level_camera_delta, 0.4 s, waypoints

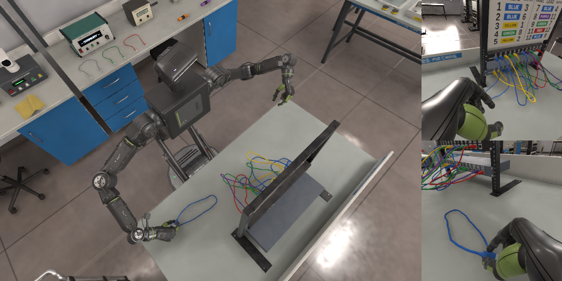R -260 1275 238, 25 77 58, 92 -1 -39, 2, tips 16 35 124, 16 59 125, 7 45 63, -10 43 55, -22 42 50. L 304 1037 824, -54 77 -34, -54 0 84, 15, tips 15 -26 124, 15 -67 125, 6 -44 74, -10 -40 66, -21 -39 59. Base. Camera 1322, -5 87 49, 100 6 0

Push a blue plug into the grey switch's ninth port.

R501502487501468501498t502517494i502484494m500500500r500500500l500500500 L500500500500500500499t500500500i500500500m500500500l499500500 B500500500
